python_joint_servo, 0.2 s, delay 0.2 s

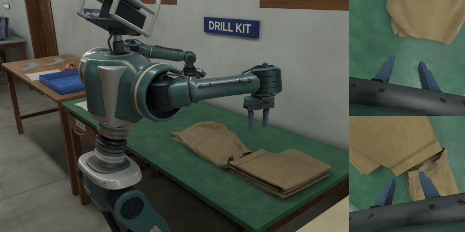R joints 99 42 -107 91 -83 80 -22, 503 -217 979, -1 -1 -100, -94 34 0, 50. L joints 97 40 -110 71 100 -78 -62, 566 294 964, 0 0 -100, -100 1 0, 50. Torso joints 432. Base. Camera -523 -1090 1519, 54 76 -35, 81 -59 -4
right.servo_j([1.729, 0.732, -1.859, 1.595, -1.454, 1.396, -0.387])
right.gripper.move(0.050)
left.servo_j([1.697, 0.707, -1.912, 1.233, 1.753, -1.357, -1.088])
left.gripper.move(0.050)
torso.move(0.432)
base.move(0.000, 0.000, 0.000)

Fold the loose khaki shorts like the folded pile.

right.servo_j([1.720, 0.665, -1.846, 1.588, -1.452, 1.396, -0.326])
base.move(0.000, -0.029, 0.000)
